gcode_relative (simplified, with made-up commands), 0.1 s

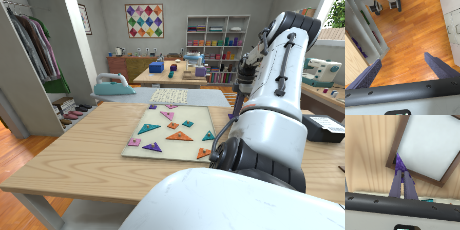R 32 -785 67, 1 0 -100, -24 97 0, 8. L 491 182 363, 0 0 -100, 0 100 0, 128. Base. Head -68 30. Camera 104 -84 418, 32 -80 -50, -93 -37 0

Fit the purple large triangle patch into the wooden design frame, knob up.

T1 G91 G1 X-10.9 Y-1.2 Z-2.5 A0.4 B0.1 C-3.4 S7.2
